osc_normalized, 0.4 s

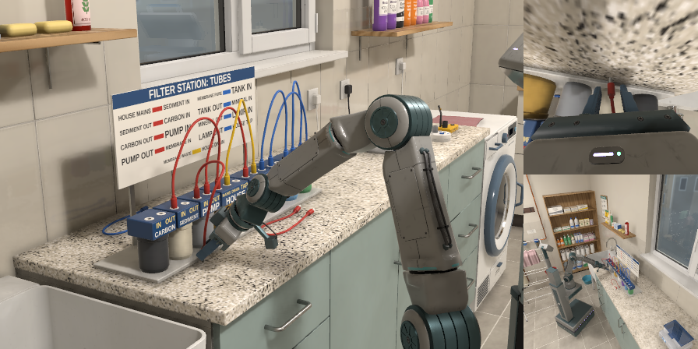R 478 -415 935, 61 -38 -69, 36 91 -18, 34. Base. Camera 420 1108 1523, -5 -96 -26, -100 5 -2

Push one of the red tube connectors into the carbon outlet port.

[0.005, 0.002, 0.004, 0.000, 0.000, 0.000, 1.00, 0.000, 0.000, 0.000]
